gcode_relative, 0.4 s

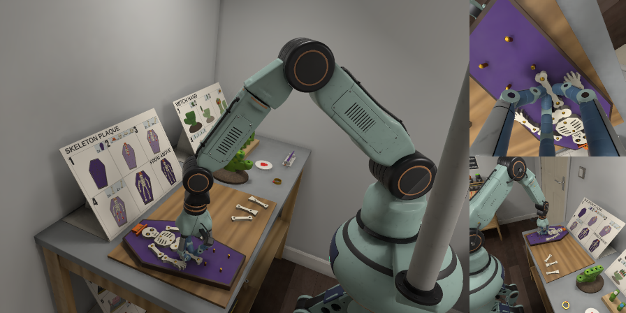R 433 224 44, 0 2 -100, 93 36 1, 7, tips 0 -11 145, 15 8 146, -7 2 145. Base. Camera 152 803 695, 28 -84 -47, -92 -37 11

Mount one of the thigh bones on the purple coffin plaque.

G91 G1 X0.0 Y0.1 Z0.9 A0.0 B0.0 C0.0 S10.1
M100 (thumb) -1.0 -5.4 2.1
M100 (index) 15.1 9.1 7.9
M100 (middle) -12.2 -0.6 4.0
